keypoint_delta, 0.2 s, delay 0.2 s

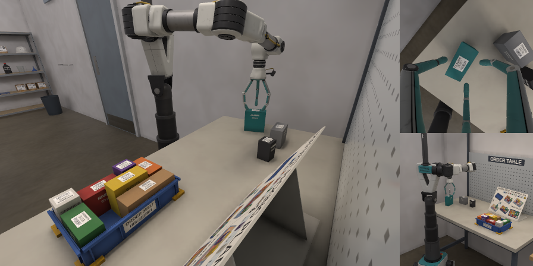R 287 290 969, -1 100 0, -33 -1 -94, 87, tips 0 -61 200, 38 23 200, -39 22 200. Base. Camera 432, -2 41 91, 100 4 0

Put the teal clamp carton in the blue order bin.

R501515499504500505501501496t500500500i501500501m501500501 B500500500
